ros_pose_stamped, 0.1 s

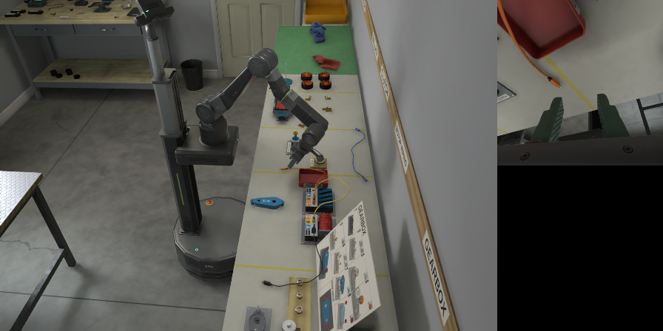R 477 -235 132, -37 27 -89, -44 -89 -8, 40. Base. Camera 511 -1749 1350, -12 77 -63, 99 12 -5
pose: {position: {x: 0.4767, y: -0.2352, z: 0.1323}, orientation: {x: -0.948, y: 0.213, z: 0.217, w: 0.091}}
gripper: {position: 0.0401}
base: {forward: 0.0000, left: 0.0000, turn_left: 0.000}

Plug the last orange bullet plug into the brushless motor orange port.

pose: {position: {x: 0.4702, y: -0.2090, z: 0.1258}, orientation: {x: -0.926, y: 0.243, z: 0.277, w: 0.084}}
